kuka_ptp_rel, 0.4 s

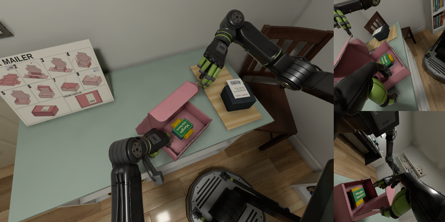R joints 56 28 -29 67 111 -99 -96, 517 -128 1039, 13 57 -81, -54 73 43, 61, tips 15 9 124, 24 84 125, 6 85 125, -10 40 66, -21 40 60. L joints 49 38 -51 89 86 -77 -54, 474 141 888, 2 4 -100, 1 100 4, 51, tips 15 -14 124, 24 -79 125, 6 -80 125, -10 -40 66, -21 -39 60. Torso joints 451. Base. Camera 344 233 1471, 35 -35 -87, -71 -71 0

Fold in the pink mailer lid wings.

R: PTP_REL {A1 2.03, A2 0.71, A3 -1.41, A4 0.24, A5 -2.05, A6 -2.39, A7 -1.54}
R: GRIP(69.9)
R: SET_thumb({thumb_x -0.1, thumb_y -4.0, thumb_z 0.0})
R: SET_index({index_x 0.0, index_y 4.0, index_z 0.0})
R: SET_middle({middle_x 0.7, middle_y 2.8, middle_z 0.0})
L: GRIP(59.5)
L: SET_index({index_x -0.1, index_y -1.0, index_z 0.2})
L: SET_middle({middle_x -0.9, middle_y 1.9, middle_z 0.6})
